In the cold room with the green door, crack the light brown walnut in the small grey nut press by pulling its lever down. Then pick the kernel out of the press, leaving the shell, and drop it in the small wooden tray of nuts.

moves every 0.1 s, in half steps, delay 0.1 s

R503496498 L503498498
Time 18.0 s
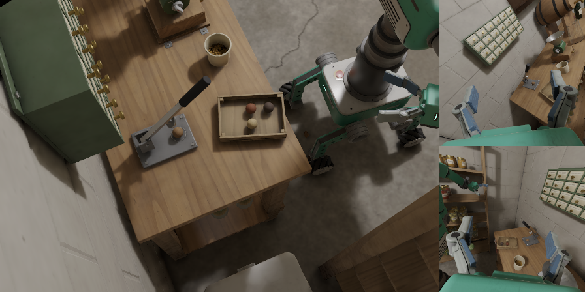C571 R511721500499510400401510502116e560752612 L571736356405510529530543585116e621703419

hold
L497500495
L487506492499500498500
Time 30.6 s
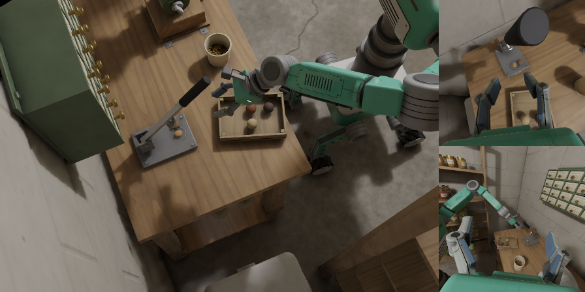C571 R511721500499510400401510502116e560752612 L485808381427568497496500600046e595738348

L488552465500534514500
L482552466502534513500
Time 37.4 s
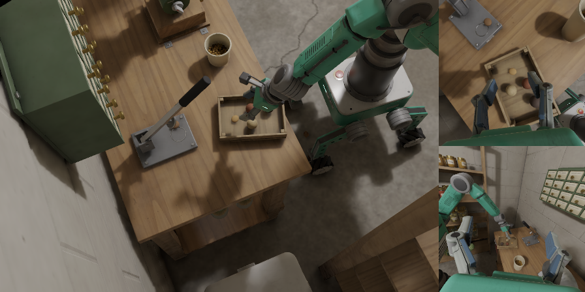C571 R511721500499510400401510502116e560752612 L507826391450586509517500599073e591716406

L527474494501500497540e521486510
L512492497502500499532e505498504
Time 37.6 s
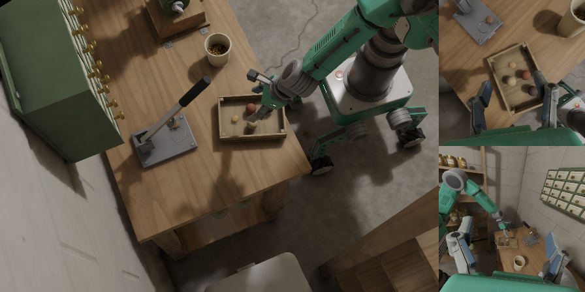C571 R511721500499510400401510502116e560752612 L511821390451587508517501599096e594714406

L503500498e494504506
Le494504506
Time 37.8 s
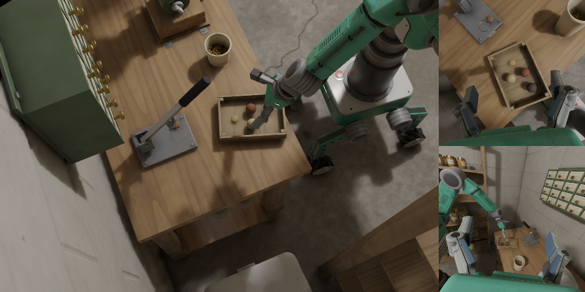C571 R511721500499510400401510502116e560752612 L512821390452587508517500599116e594714406

hold
hold
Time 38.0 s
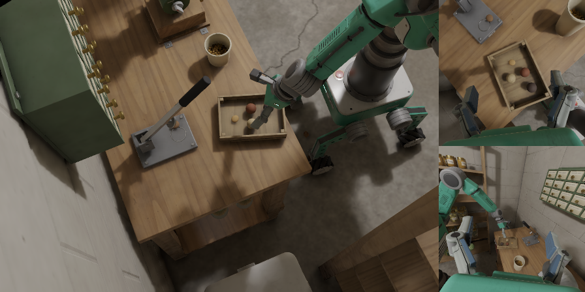C571 R511721500499510400401510502116e560752612 L512821390452587508517500599116e594714406

hold
hold
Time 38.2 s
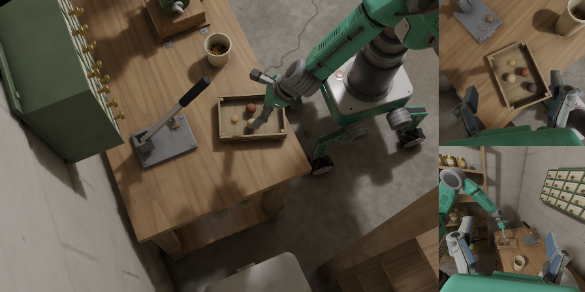C571 R511721500499510400401510502116e560752612 L512821390452587508517500599116e594714406

hold
hold
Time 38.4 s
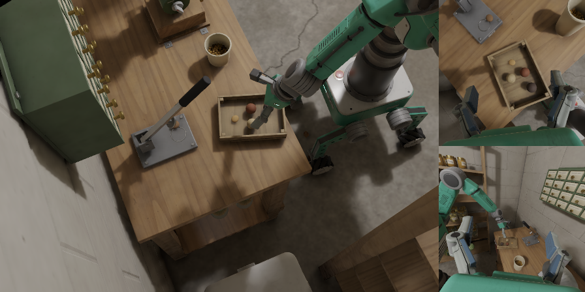C571 R511721500499510400401510502116e560752612 L512821390452587508517500599116e594714406

hold
hold
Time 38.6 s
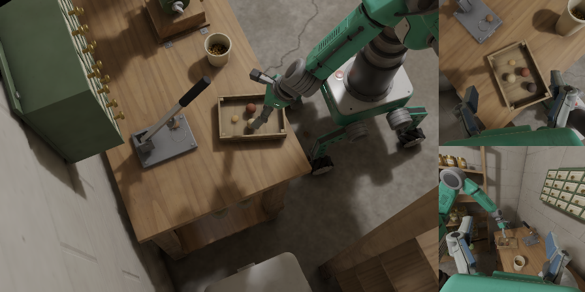C571 R511721500499510400401510502116e560752612 L512821390452587508517500599116e594714406

hold
hold
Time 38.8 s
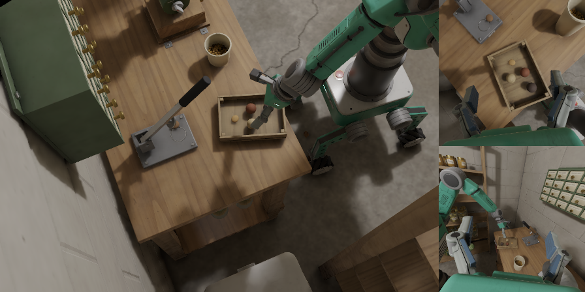C571 R511721500499510400401510502116e560752612 L512821390452587508517500599116e594714406

done
